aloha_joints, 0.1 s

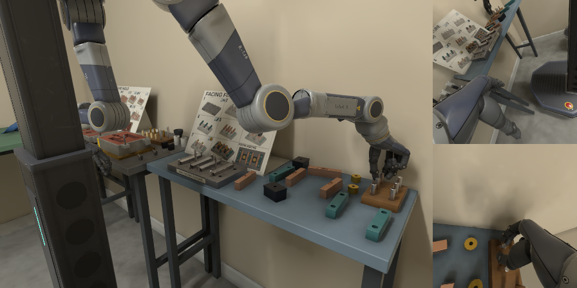R joints 44 38 -30 46 13 -44 9, 582 -489 871, 0 0 -100, 87 -49 0, 24, tips 15 27 124, 24 66 126, 7 66 126, -10 40 66, -21 39 59. L joints 78 -13 30 93 24 -115 -151, 52 321 837, 0 0 -100, -70 71 0, 96, tips 15 12 123, 21 -106 124, 4 -106 125, -13 -107 122, -28 -104 102. Torso joints 735. Base. Camera -251 -640 1203, 68 67 -30, 69 -72 -4
[1.360, -0.222, 0.520, 1.622, 0.414, -2.007, -2.634, 1.00, 0.015, 0.012, 0.123, 0.021, -0.106, 0.124, 0.004, -0.106, 0.125, -0.013, -0.107, 0.122, -0.028, -0.104, 0.102, 0.776, 0.662, -0.531, 0.810, 0.225, -0.767, 0.160, 0.25, 0.015, 0.027, 0.124, 0.024, 0.066, 0.126, 0.007, 0.066, 0.126, -0.010, 0.040, 0.066, -0.021, 0.039, 0.059, 0.735, 0.000, 0.000, 0.000]

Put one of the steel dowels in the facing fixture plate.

[1.360, -0.222, 0.520, 1.623, 0.414, -2.006, -2.634, 1.00, 0.015, 0.012, 0.123, 0.021, -0.106, 0.124, 0.004, -0.106, 0.125, -0.013, -0.107, 0.122, -0.028, -0.104, 0.102, 0.776, 0.662, -0.531, 0.810, 0.225, -0.767, 0.160, 0.14, 0.015, 0.032, 0.124, 0.024, 0.060, 0.126, 0.007, 0.060, 0.126, -0.010, 0.040, 0.066, -0.021, 0.039, 0.059, 0.735, 0.000, 0.000, 0.000]
